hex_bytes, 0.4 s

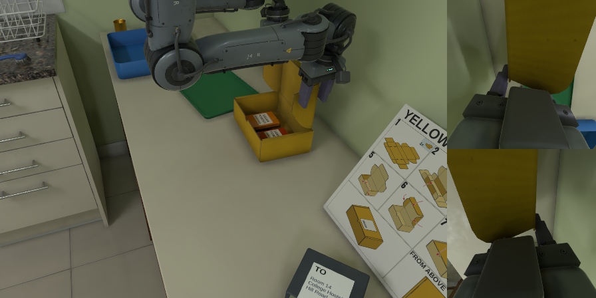R 226 477 792, -4 99 16, 91 -3 42, 50. L 159 477 1018, 5 99 -16, -99 3 -13, 50. Base. Camera 1461, -1 63 78, 100 1 0

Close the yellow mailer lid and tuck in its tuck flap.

86F6CF84280A81A5797898719338427EF80DA73779800800800
